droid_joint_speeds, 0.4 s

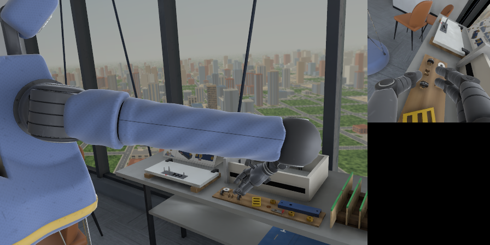R joints 76 48 -96 83 -47 37 102, 811 -191 75, -10 76 -64, 89 35 28, 30, tips 0 -27 177, 15 25 178, -15 26 178. Torso joints 742. Base. Camera -163 -959 684, 64 73 -23, 74 -67 -8

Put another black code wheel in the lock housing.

[-0.04, -0.02, -0.01, -0.05, 0.02, 0.00, -0.04, 0.81, 0.000, 0.000, 0.000, 0.000, 0.000, 0.000, 0.000, 0.000, 0.000, 0.000, 0.000, 0.000, 0.000]
